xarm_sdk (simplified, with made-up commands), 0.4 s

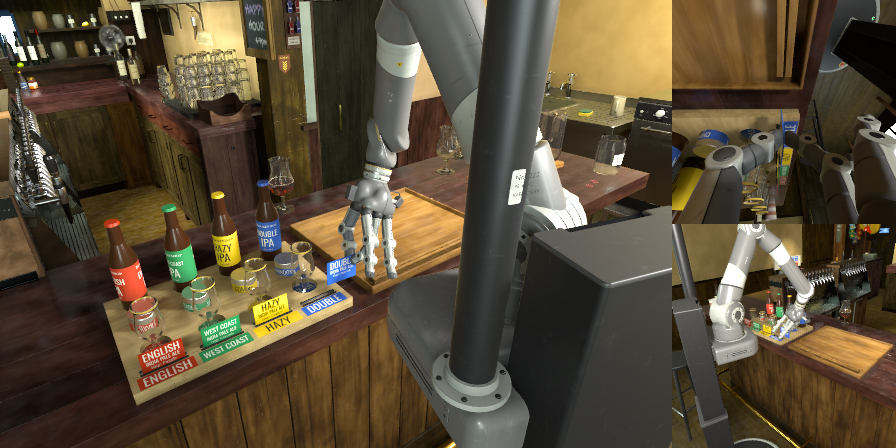R 433 131 104, -20 38 -90, -95 -29 9, 0, tips 0 -12 175, 30 102 174, 0 8 177, -30 99 175. Base. Camera -376 403 622, 85 -25 -46, -29 -95 -4
arm.set_servo_cartesian([433.3, 131.5, 104.3, 174.3, 24.8, -75.3])
arm.set_gripper_position(0)
arm.move_thumb(0.0, -11.9, 174.9)
arm.move_index(30.3, 102.0, 173.9)
arm.move_middle(0.0, 7.8, 177.2)
arm.move_ring(-30.3, 99.0, 175.2)
base.move(0.0, 0.0, 0.0)

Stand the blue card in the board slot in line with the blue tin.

arm.set_servo_cartesian([417.0, 191.5, 95.9, 174.3, 26.1, -75.4])
arm.set_gripper_position(1)
arm.move_thumb(0.0, -2.4, 171.0)
arm.move_index(30.3, 107.8, 169.5)
arm.move_middle(0.0, -7.5, 169.8)
arm.move_ring(-30.3, 98.8, 175.2)
